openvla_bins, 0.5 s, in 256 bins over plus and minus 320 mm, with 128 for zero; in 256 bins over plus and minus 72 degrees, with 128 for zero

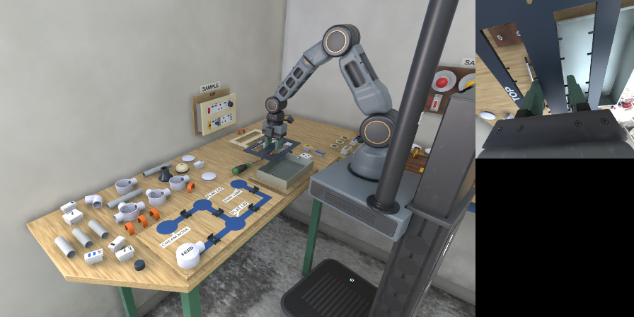R 158 -60 1232, -1 88 47, 77 30 -56, 42. Base. Camera 626, 0 -89 -46

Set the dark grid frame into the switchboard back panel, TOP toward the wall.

158 134 117 128 128 129 68 128 128 128
